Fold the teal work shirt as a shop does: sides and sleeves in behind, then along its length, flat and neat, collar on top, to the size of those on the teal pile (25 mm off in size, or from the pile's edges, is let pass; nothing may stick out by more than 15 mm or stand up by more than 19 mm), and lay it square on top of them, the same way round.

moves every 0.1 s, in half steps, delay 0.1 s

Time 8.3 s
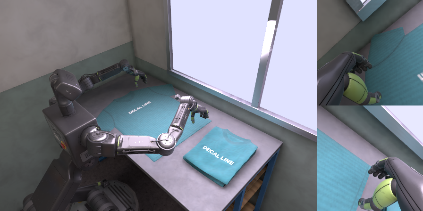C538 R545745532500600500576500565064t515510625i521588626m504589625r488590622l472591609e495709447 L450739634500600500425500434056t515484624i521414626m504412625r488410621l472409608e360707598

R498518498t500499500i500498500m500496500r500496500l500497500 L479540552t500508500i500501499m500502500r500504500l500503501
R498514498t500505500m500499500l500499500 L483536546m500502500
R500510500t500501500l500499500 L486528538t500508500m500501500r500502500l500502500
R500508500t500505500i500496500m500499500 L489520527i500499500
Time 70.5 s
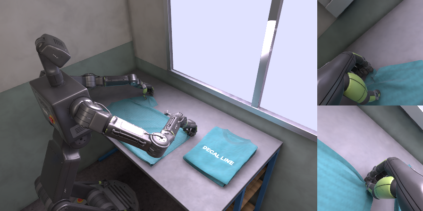C538 R528760516499600500573501568000t517550621i522560627m503554626r487549622l472551609e486691429 L464759621503600502427504432044t515483625i521424626m504423625r488423622l472421609e372695583

L498506498
L498504498
hold
hold
L496502498t501498499i500501500m500502500r500502500l500502500
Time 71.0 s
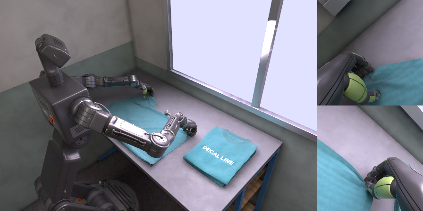C538 R528760516499600500573500568000t517550621i522560627m503554626r487549622l472551609e486691429 L464761621503600502427504432044t514483625i521424626m504423625r488423622l472421609e372696582

Lm500501500r500505500l500505500
L494502497t501494499i500503499r500506500l500506500
L494502497t501490499i500505499m500502499
L494502497t501488498i500506499
Lm500503500r500502500l500502500
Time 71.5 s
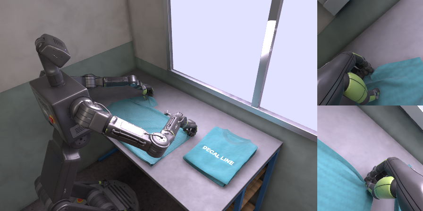C538 R528760516499600500573501568000t517550621i522560627m503554626r487549622l472551609e486691429 L463761620503600502427504432037t515478624i521427625m504425625r488429622l472427609e371696582

L496500496t500493499i500504500m500503500r500503500l500503500
L496500496i500504500m500503500
L494500497t500496500i500504500m500503500r500503500l501503500
Lt500496500i500504500m500503500r500503500l501503500
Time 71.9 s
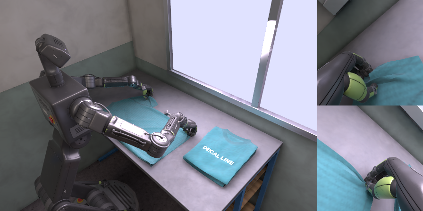C538 R528760516499600500573501568000t517550621i522560627m503554626r487549622l472551609e486691429 L463761620503600502427504432022t516468622i521432625m504428625r488431622l472429609e371697582

L496500496m500503500r500503500l500503500
L496500496t500497500i500503500m500503500r500503500l500503500
L494500497t500497499i500503499m500503499r500503500l500503500
Lt500496499i500504499m500503499r500503500l500503500
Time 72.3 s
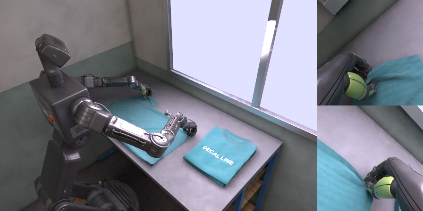C538 R528760516499600500573501568000t517550621i522560627m503554626r487549622l472551609e486691429 L462761619503600503427504432015t516464622i521436625m504432625r488435622l472433610e370697582

L496500496m500503500r500503500
L496500496
L494500497l500501500
Lt500498500i500502500m500501500r500501500l500502500
